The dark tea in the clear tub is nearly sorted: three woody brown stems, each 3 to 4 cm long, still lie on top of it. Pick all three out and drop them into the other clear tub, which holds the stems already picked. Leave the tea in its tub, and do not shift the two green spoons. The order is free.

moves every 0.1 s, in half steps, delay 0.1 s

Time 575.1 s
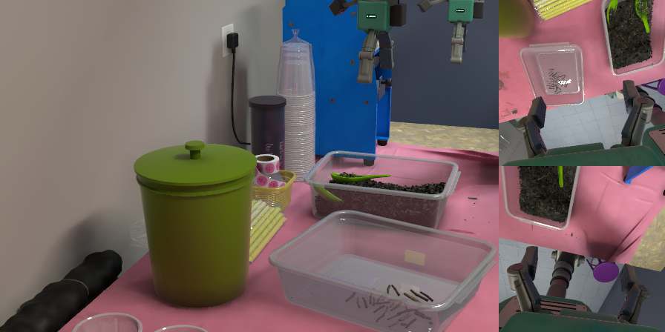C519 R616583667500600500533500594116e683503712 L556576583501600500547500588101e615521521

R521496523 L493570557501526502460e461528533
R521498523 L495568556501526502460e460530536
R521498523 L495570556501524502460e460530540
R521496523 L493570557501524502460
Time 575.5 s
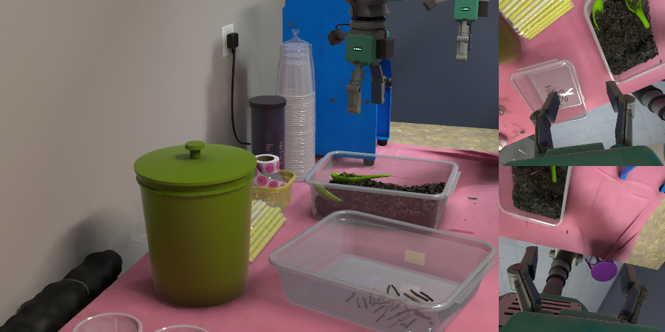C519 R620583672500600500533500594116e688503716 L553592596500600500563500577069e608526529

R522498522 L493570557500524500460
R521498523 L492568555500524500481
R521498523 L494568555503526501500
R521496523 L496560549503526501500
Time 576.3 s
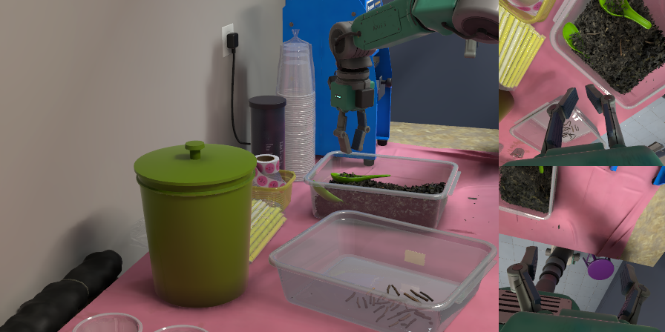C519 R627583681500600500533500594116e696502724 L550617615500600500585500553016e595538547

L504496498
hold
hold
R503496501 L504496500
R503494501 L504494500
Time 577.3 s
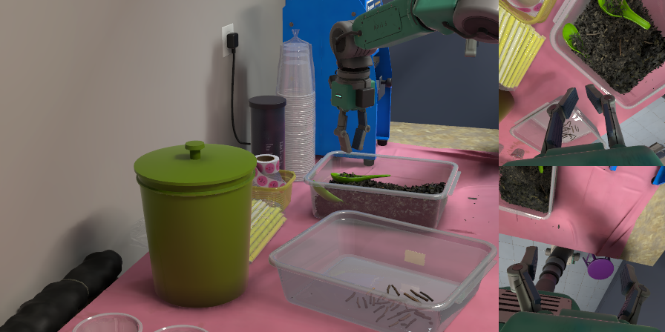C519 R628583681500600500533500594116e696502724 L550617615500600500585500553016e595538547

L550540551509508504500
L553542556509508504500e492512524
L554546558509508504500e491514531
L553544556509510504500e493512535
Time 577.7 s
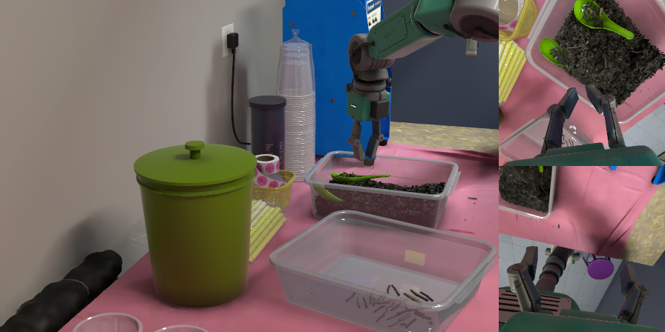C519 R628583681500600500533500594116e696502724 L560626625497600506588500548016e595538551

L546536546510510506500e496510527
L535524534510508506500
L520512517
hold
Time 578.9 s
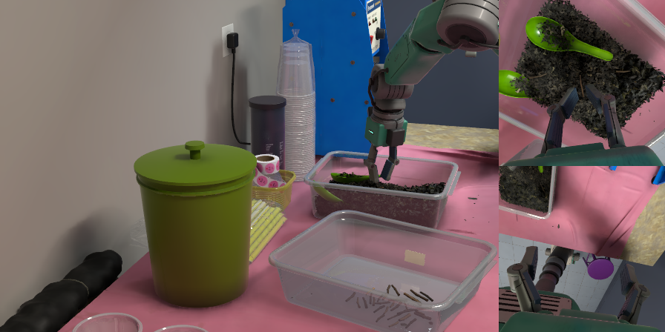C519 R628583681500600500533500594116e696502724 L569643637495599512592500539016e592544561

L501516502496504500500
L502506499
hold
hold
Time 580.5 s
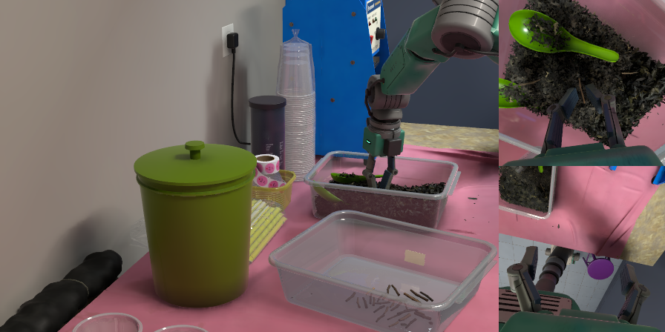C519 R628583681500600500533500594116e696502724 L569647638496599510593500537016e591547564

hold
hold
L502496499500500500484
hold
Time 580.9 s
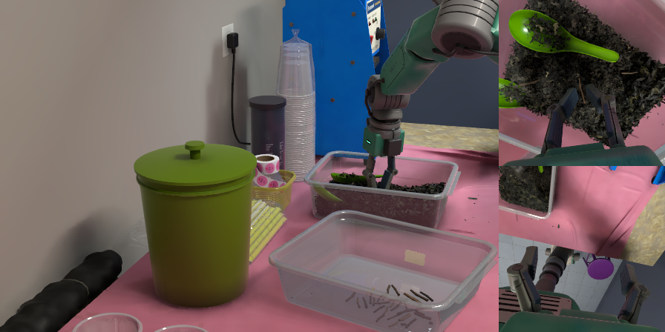C519 R628583681500600500533500594116e696502724 L569647638496599510593500537016e591547564

hold
hold
hold
L502498499
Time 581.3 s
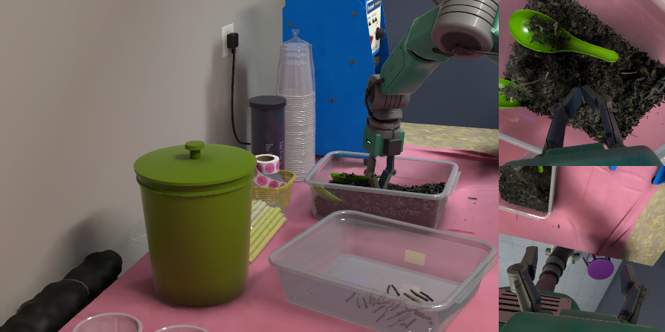C519 R628583681500600500533500594116e696502724 L569647638496599510593500537002e591547564

hold
L502482499e498502492
L503456496e503490483
L502428490
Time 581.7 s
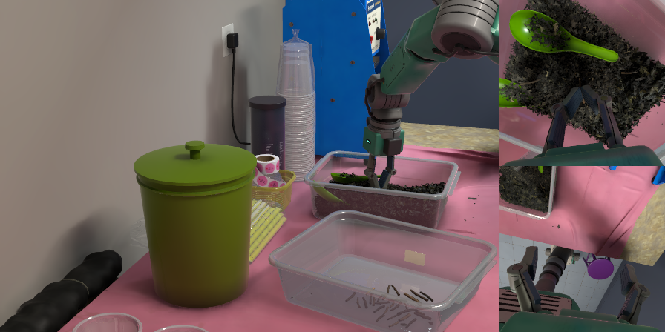C519 R628583681500600500533500594116e696502724 L569646638496599510593500537002e591547563

L500410482
L494418462
L486448437e508484436
L485476445
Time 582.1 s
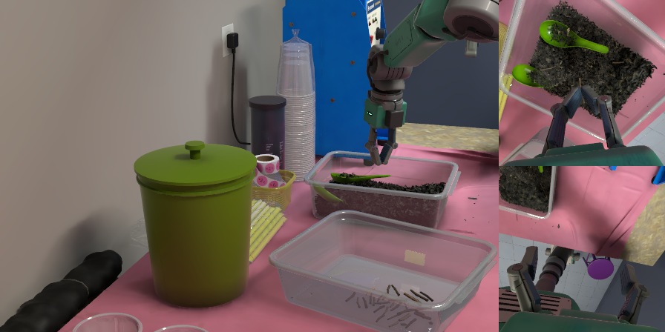C519 R628583681500600500533500594116e696502724 L568629633495599510593501537002e595538555

L493492472
hold
hold
hold
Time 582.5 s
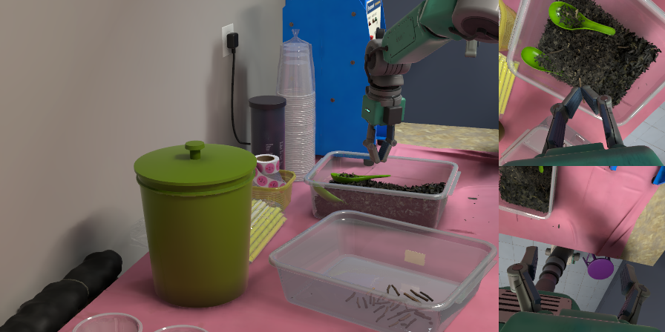C519 R628583681500600500533500594116e696502724 L566627626496599510593500537002e595538548

hold
hold
hold
L503496501
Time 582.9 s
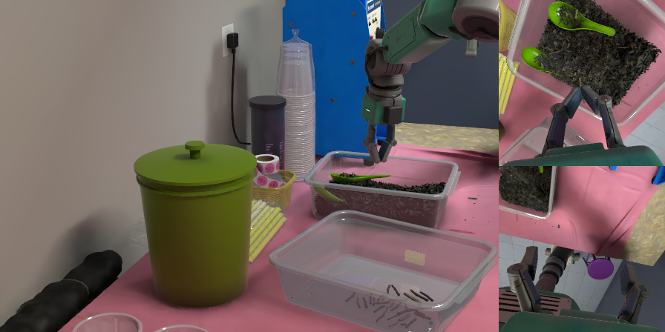C519 R628583681500600500533500594116e696502724 L566627626496599510593500537002e595538548

hold
hold
hold
hold
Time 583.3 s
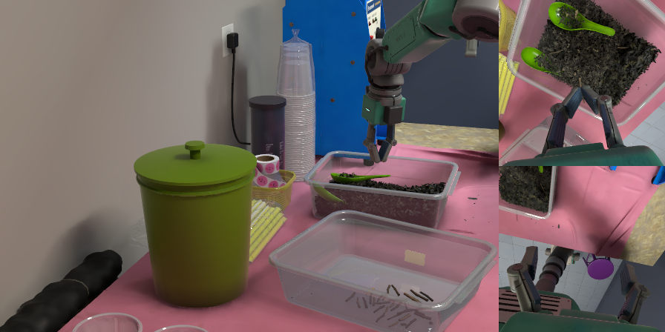C519 R628583681500600500533500594116e696502724 L566627626496599510593500537002e595538548

hold
hold
hold
hold
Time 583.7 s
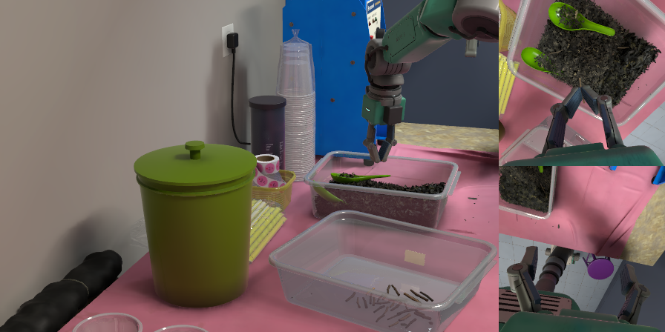C519 R628583681500600500533500594116e696502724 L566627626496599510593500537002e595538548

hold
L494498474499492498500
L485498445499482498500
L478496417499480498500e506502441
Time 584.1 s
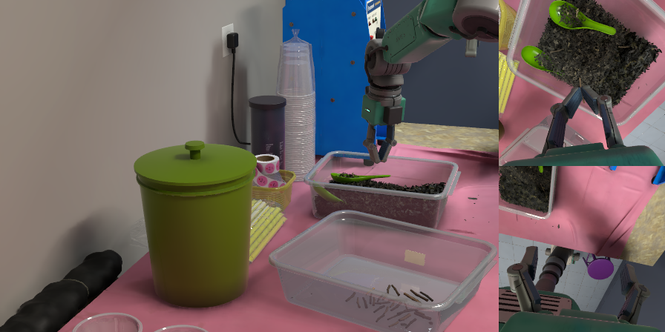C519 R628583681500600500533500594116e696502724 L565627624496600509592500539002e595538546

L475496401496480497500e510506430
L474496395496480497500e513508428
L473496397496478497500e515508432
L473498397495478498500e517510436
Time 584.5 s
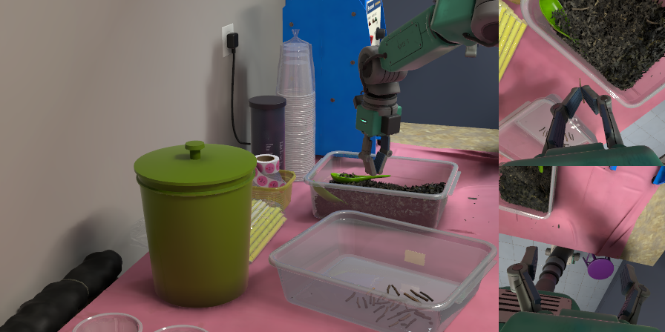C519 R628583681500600500533500594116e696502724 L560627604497600507585499553002e598538531

L473498397495480498500e518512437
L473496397496480497500e519514441
L474498399497480499500e519516445
L475514403495480498500e514522453
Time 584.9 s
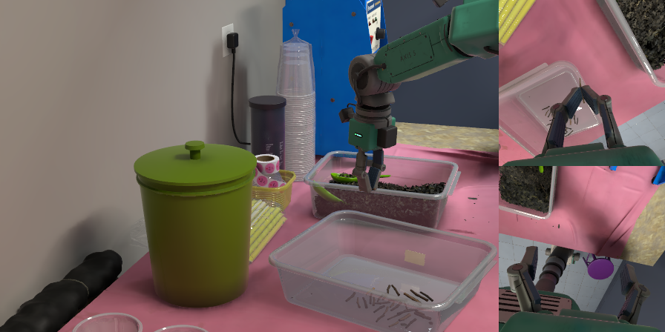C519 R628583681500600500533500594116e696502724 L553627581498600505575499566002e603540516

L475532412495480498500
L484562437495480498500
L493582463497480499500
L497578486497480499500e476532514
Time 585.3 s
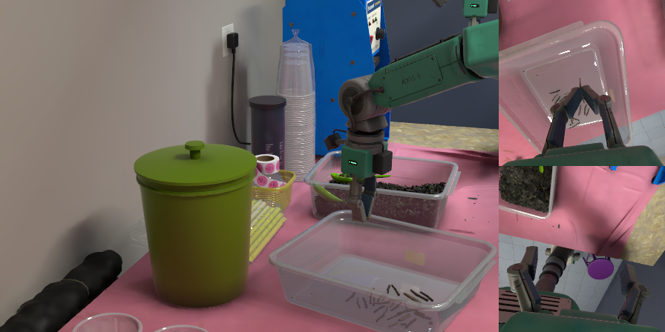C519 R628583681500600500533500594116e696502724 L548635561499600502564499577002e605546507

L501558497497480499500e478526518
L503528501498488501500e487512513
L504504503e494506505
hold
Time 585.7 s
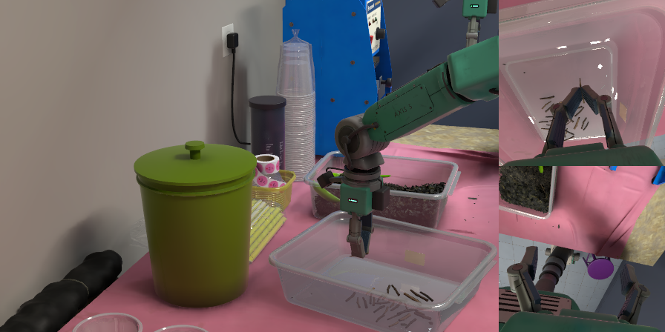C519 R628583681500600500533500594116e696502724 L547649559500600500554500584002e601550510

hold
hold
hold
hold
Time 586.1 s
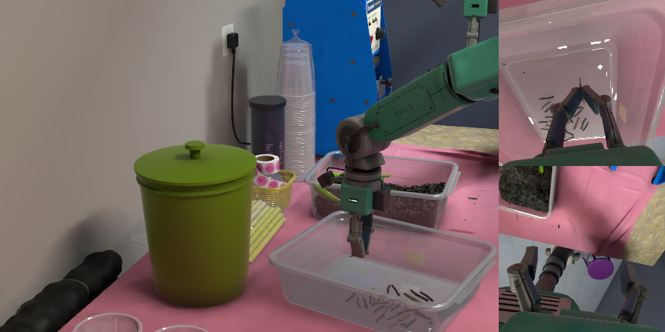C519 R628583681500600500533500594116e696502724 L547649559500600500554500584002e601550510

hold
hold
hold
hold
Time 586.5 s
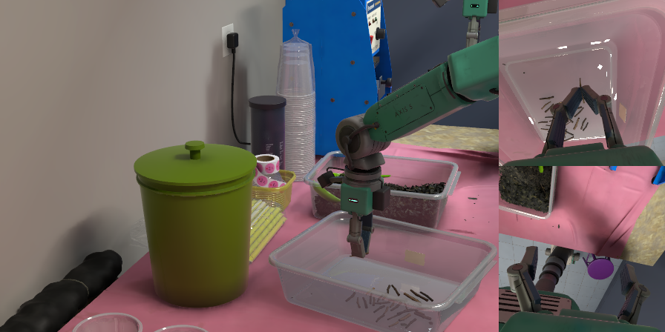C519 R628583681500600500533500594116e696502724 L547649560500600500554500584002e601550510

hold
hold
hold
L503496501500500500510
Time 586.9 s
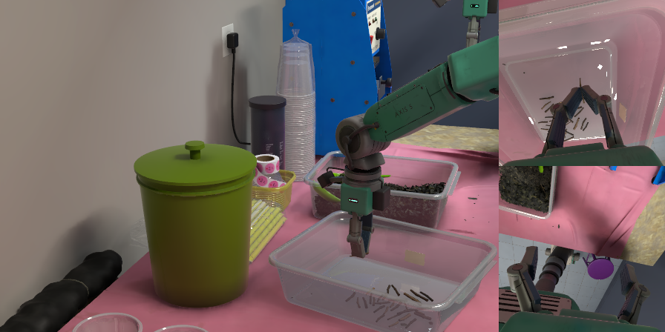C519 R628583681500600500533500594116e696502724 L547649559500600500554500584002e601550510

hold
hold
hold
hold
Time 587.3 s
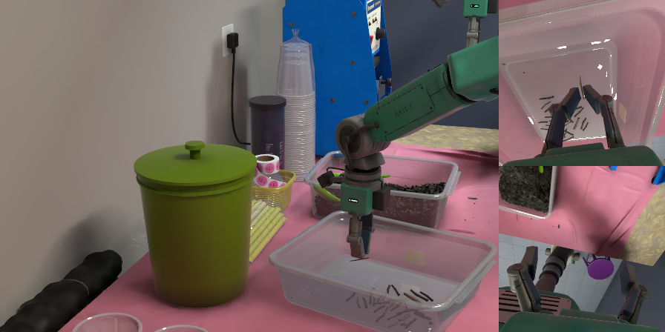C519 R628583681500600500533500594116e696502724 L547649559500600500554500584016e601550510

hold
L503490501500498500500
L503468501498490496500
L504442504497484495500
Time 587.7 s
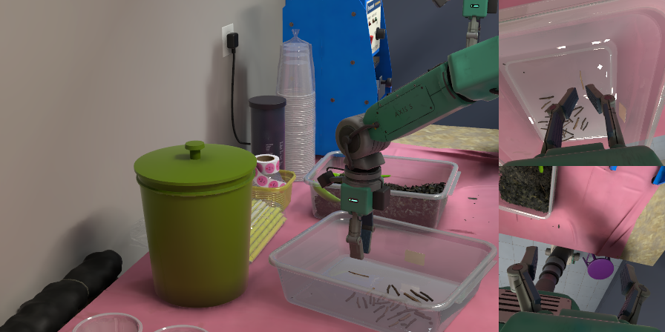C519 R628583681500600500533500594116e696502724 L547648559500600500553500585016e601550510

L511420521499482494500
L518418540499482494500e506468517
L528438564499482494500e497472533
L537464582499482494500e488474551
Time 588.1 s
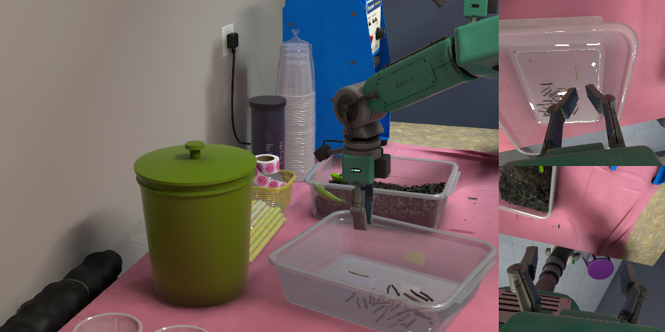C519 R628583681500600500533500594116e696502724 L549634564504600500542499591016e604543511

L541482594499482494500e482478563
L542492596499480494500e480484566
L543496595499480494500e479490569
L542498593499482494500
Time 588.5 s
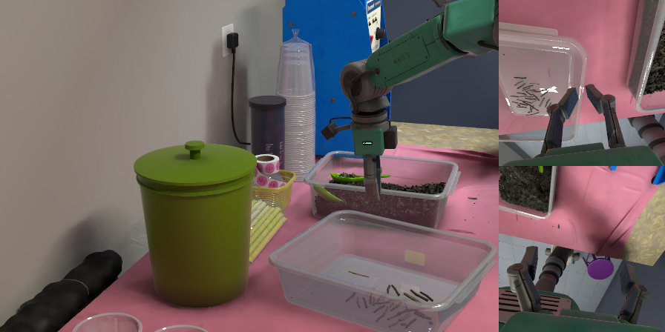C519 R628583681500600500533500594116e696502724 L557629583509600500528498596016e601538524

L542498593499482494500
L541496594501482493500
L541496594501482493500e486504570
L541496594499482494500e489506571
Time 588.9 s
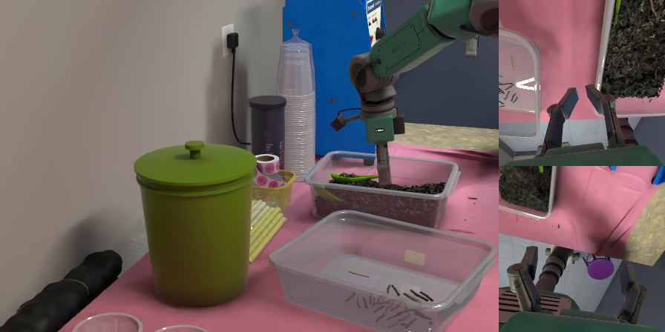C519 R628583681500600500533500594116e696502724 L566629604514599500514498599016e598535540

L541496594499482494500e492506573
L543498595501482493500
L542500593502480495500
L542506591500480496500
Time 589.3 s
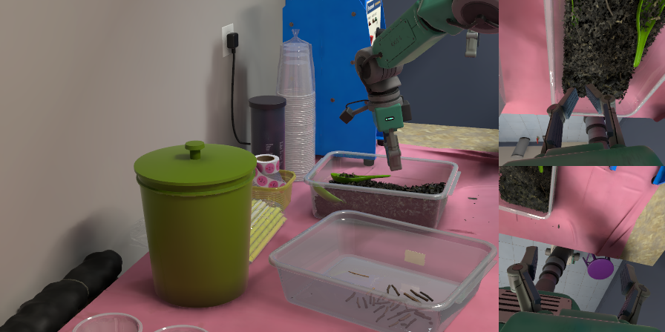C519 R628583681500600500533500594116e696502724 L575629625519598501500499600016e597535557

L539524586499482494500e495528574
L533542575501482493500e490540565
L523550551502482495500e490540547
L512542528500484496500
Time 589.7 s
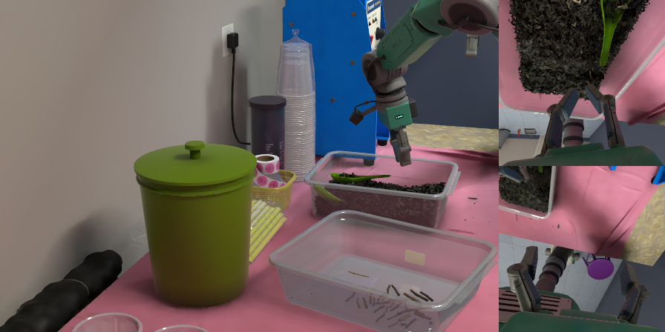C519 R628583681500600500533500594116e696502724 L583635644524597503485500599016e597539573

L506524508501490497500
L502504499
hold
hold
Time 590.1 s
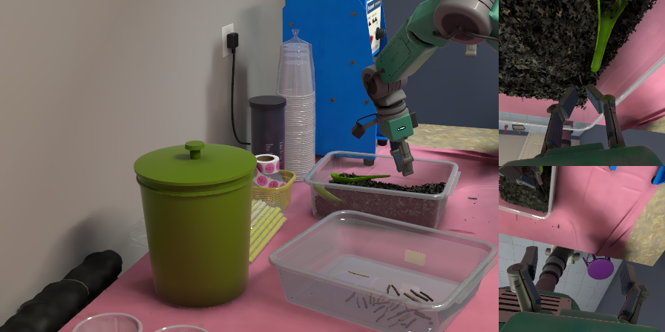C519 R628583681500600500533500594116e696502724 L585641648525597505478501597016e596543577

hold
hold
L501498497
hold
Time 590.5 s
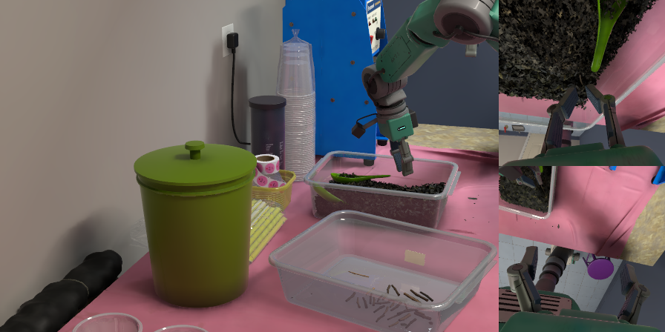C519 R628583681500600500533500594116e696502724 L585641648525597506478500597016e596543577

L499498498
hold
L501498497
hold
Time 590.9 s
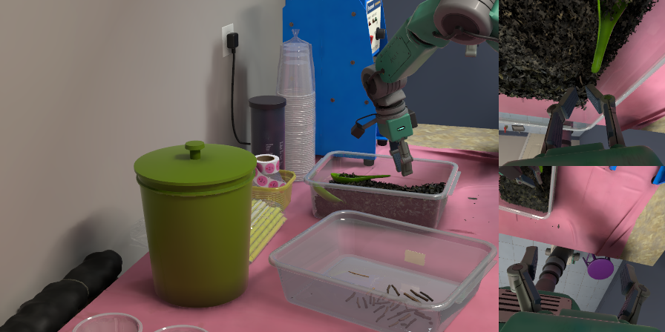C519 R628583681500600500533500594116e696502724 L584641648525597506478500597016e596543577

hold
hold
hold
hold
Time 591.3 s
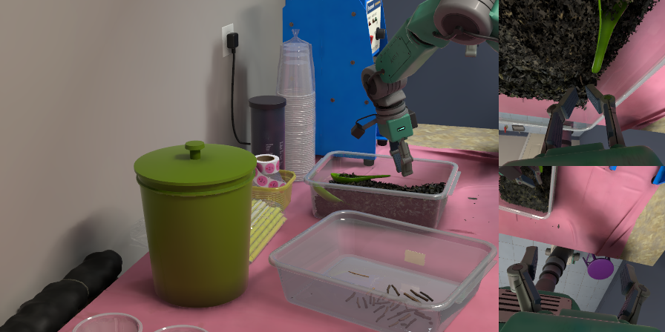C519 R628583681500600500533500594116e696502724 L584641647525597506478500597016e596543577

hold
hold
hold
hold
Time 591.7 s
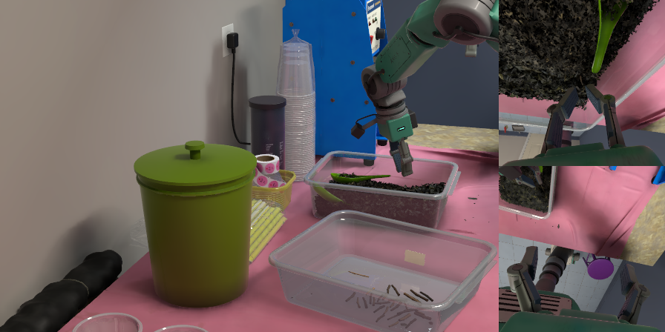C519 R628583681500600500533500594116e696502724 L584641647525597506478500597016e596543577

hold
hold
hold
hold
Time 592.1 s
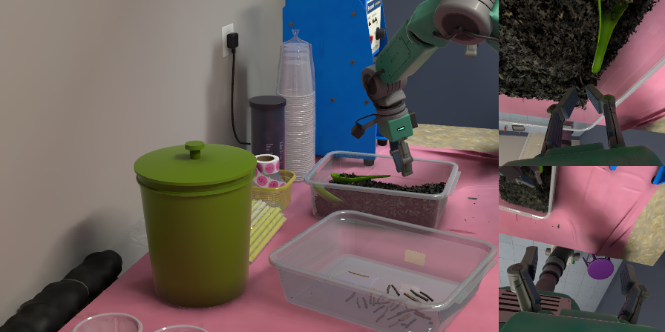C519 R628583681500600500533500594116e696502724 L584641647525597506478500597016e596543577

hold
hold
hold
hold
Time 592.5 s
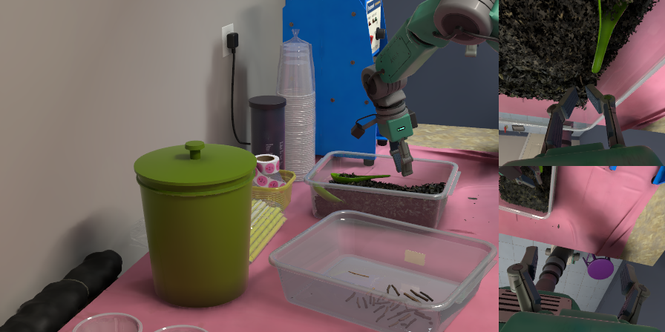C519 R628583681500600500533500594116e696502724 L584641647525597506478500597016e596543577

hold
hold
hold
hold
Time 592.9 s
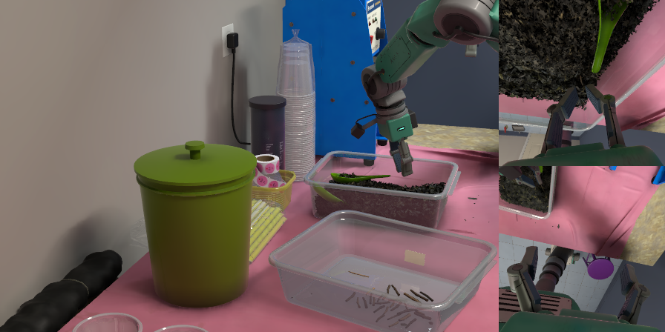C519 R628583681500600500533500594116e696502724 L584641647525597506478500597016e596543577

hold
hold
hold
hold
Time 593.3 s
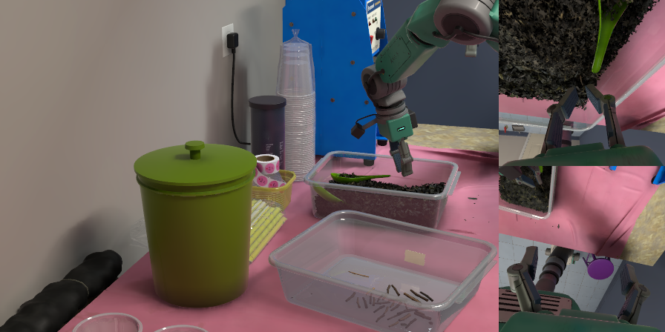C519 R628583681500600500533500594116e696502724 L584641647525597506478500597016e596543577

L506518499500502500500
L511540499500504500500
L511544499500504500500
L509534500500504500500
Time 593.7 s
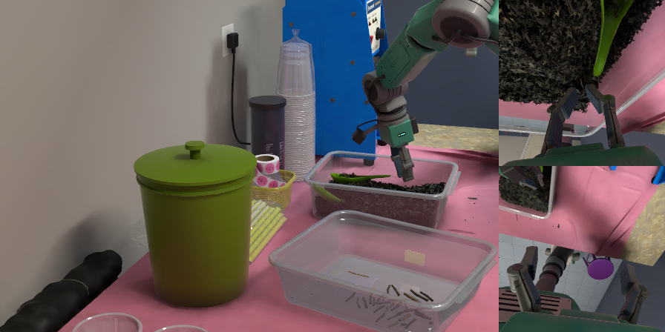C519 R628583681500600500533500594116e696502724 L586647647525597505480500598016e595547579

L509522500500504500500
L506512499501504502500
L504506498501504502500
hold
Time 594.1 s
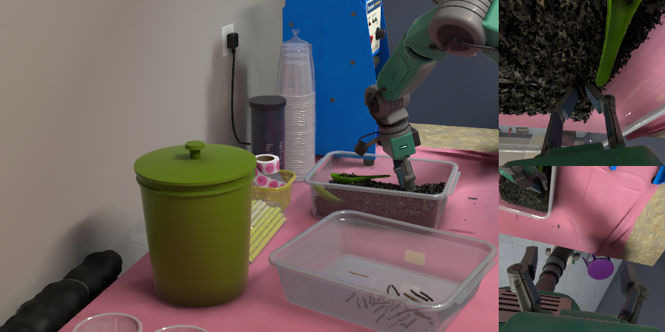C519 R628583681500600500533500594116e696502724 L587652648525597504482500598016e594549580

hold
hold
hold
hold
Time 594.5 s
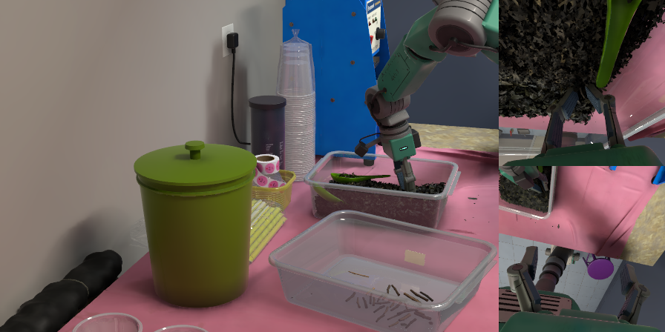C519 R628583681500600500533500594116e696502724 L587653648525597504483500599016e594549580

hold
hold
hold
hold
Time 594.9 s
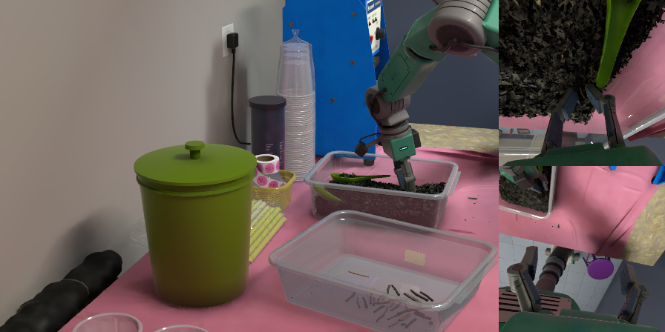C519 R628583681500600500533500594116e696502724 L587653648525597504483500599016e594549580

hold
hold
hold
hold
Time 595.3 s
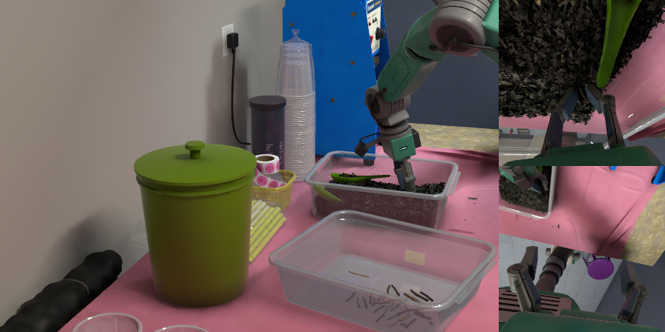C519 R628583681500600500533500594116e696502724 L587653648525597504483500599016e594549580

hold
hold
hold
hold
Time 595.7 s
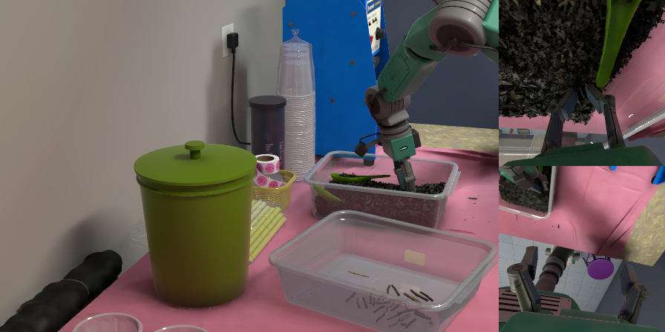C519 R628583681500600500533500594116e696502724 L587653648525597504483500599016e594549580

hold
hold
L502498499500500500484
hold
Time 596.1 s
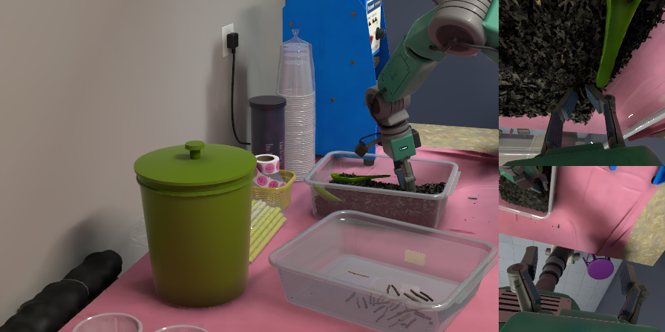C519 R628583681500600500533500594116e696502724 L587653648525597504483500599016e594549580

hold
hold
hold
hold
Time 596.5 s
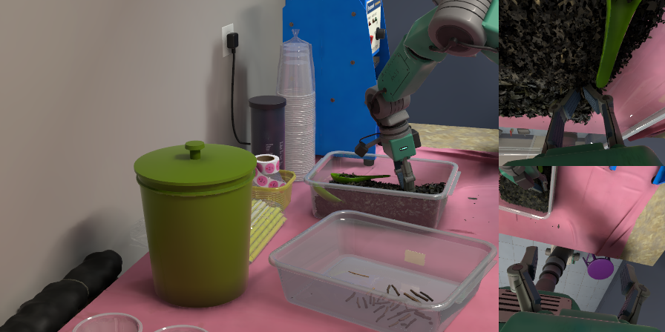C519 R628583681500600500533500594116e696502724 L587653648525597504483500599003e594549581

hold
hold
L499486498
L495466498e498494487
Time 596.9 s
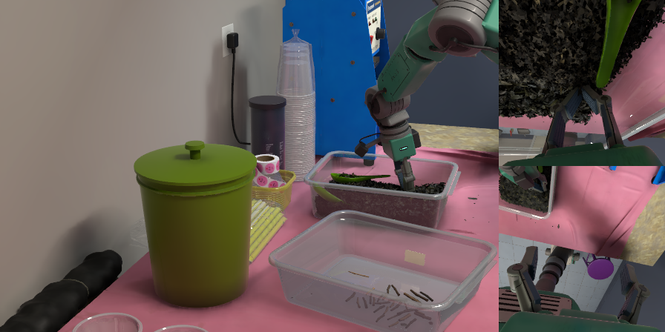C519 R628583681500600500533500594116e696502724 L587653648525597504483500599003e594549581

L492442497
L491422496
L492414488
L491416478
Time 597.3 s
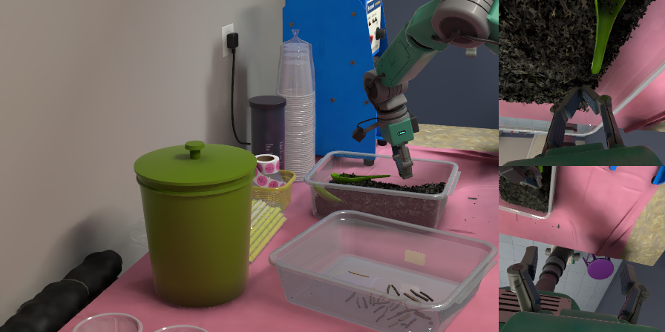C519 R628583681500600500533500594116e696502724 L585639647525597504483500599003e596541575

L486432462e503474456
L480458447
L480480452
L492492475
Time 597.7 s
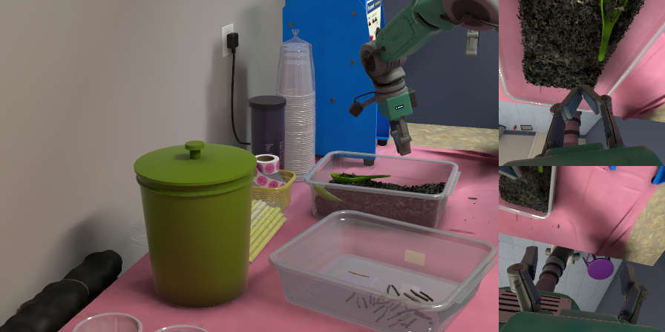C519 R628583681500600500533500594116e696502724 L582627640525597504483500599003e597536567

hold
hold
hold
hold
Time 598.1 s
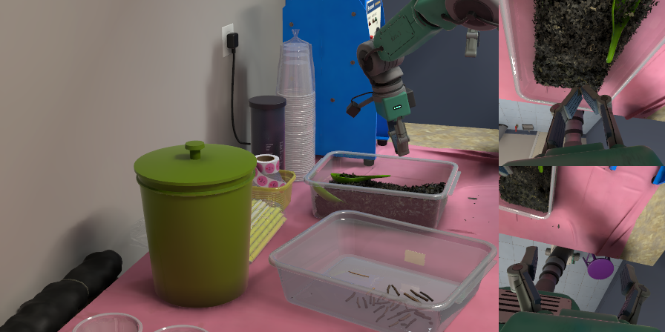C519 R628583681500600500533500594116e696502724 L580627637525597504483500599003e597535565

hold
hold
L503496501
hold
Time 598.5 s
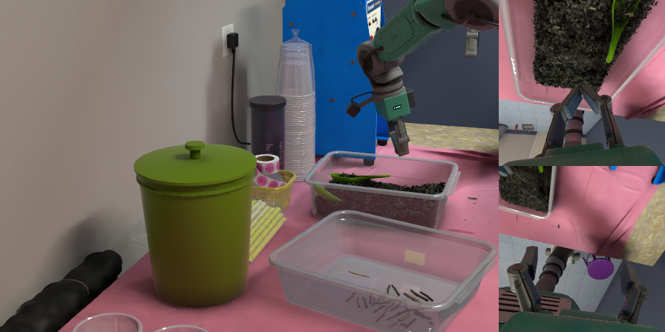C519 R628583681500600500533500594116e696502724 L580627637525597504483500599003e597535565

hold
hold
hold
hold
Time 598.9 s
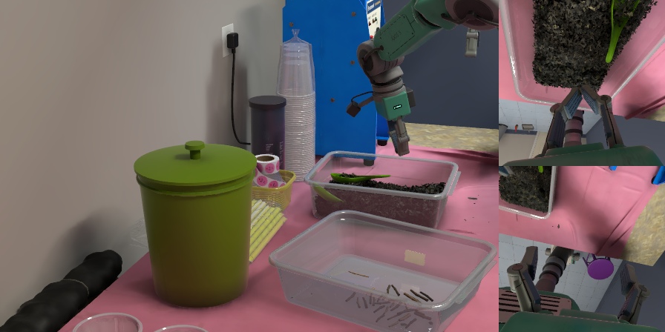C519 R628583681500600500533500594116e696502724 L581627637525597504483500599003e597535565

hold
hold
hold
hold
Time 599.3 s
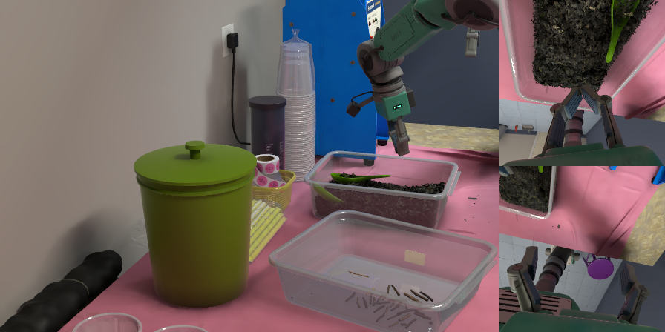C519 R628583681500600500533500594116e696502724 L581627637525597504483500599003e597535565

hold
hold
hold
hold
